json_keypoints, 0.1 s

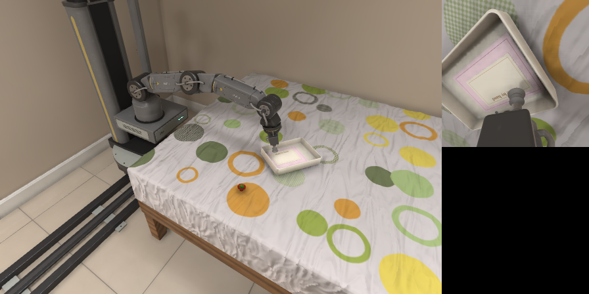R 780 -23 34, 27 -1 -96, -86 -46 -23, 40. Base. Camera 959 -761 674, -39 66 -65, 86 51 0
{"arm": {"points": [747.8, -21.3, 150.0, 805.6, -9.0, 41.3, 754.1, -36.4, 27.3]}, "base": [0.0, 0.0, 0.000]}

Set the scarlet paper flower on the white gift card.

{"arm": {"points": [733.6, -38.6, 170.4, 803.3, -28.0, 68.7, 752.6, -53.5, 49.1]}}
